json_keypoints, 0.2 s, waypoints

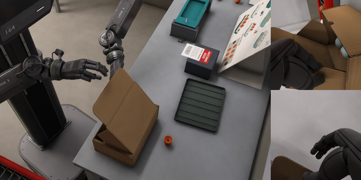R 377 34 279, 73 46 -51, 52 11 85, 34, tips 13 16 104, 19 63 106, 5 63 105, -8 34 56, -18 33 50. L 422 118 137, 88 2 -48, -13 97 -20, 0, tips 12 -30 103, 19 -38 104, 5 -43 102, -9 -36 47, -18 -35 43. Base. Camera 797 -353 989, -34 46 -82, 80 60 0
{"right": {"points": [290.3, -21.8, 340.2, 363.5, 31.1, 256.7, 391.4, 36.8, 302.1], "thumb": [12.6, 16.3, 104.5], "index": [19.5, 62.5, 105.5], "middle": [5.1, 62.5, 105.4], "ring": [-8.0, 33.9, 55.7], "little": [-17.6, 32.9, 50.0]}, "left": {"points": [316.8, 115.8, 194.2, 421.0, 127.9, 135.0, 423.6, 108.4, 138.9], "thumb": [11.6, -29.9, 103.5], "index": [19.3, -38.4, 104.3], "middle": [4.6, -43.2, 101.9], "ring": [-8.8, -36.0, 46.6], "little": [-18.4, -35.1, 42.5]}, "base": [0.0, 0.0, 0.000]}

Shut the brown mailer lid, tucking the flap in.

{"right": {"points": [307.5, -17.1, 333.1, 382.7, 36.0, 252.6, 407.1, 41.5, 293.1], "thumb": [12.6, 20.3, 104.5], "index": [19.5, 58.0, 105.5], "middle": [5.1, 58.5, 105.4], "ring": [-8.1, 34.2, 54.7], "little": [-17.4, 32.8, 50.0]}, "left": {"points": [317.7, 116.9, 193.4, 421.5, 128.7, 133.5, 424.0, 109.2, 137.4], "thumb": [13.7, -48.3, 96.3], "index": [13.4, -21.9, 94.8], "middle": [4.4, -40.6, 100.1], "ring": [-8.5, -35.8, 46.8], "little": [-17.8, -34.2, 43.3]}, "base": [0.1, -0.8, 0.001]}
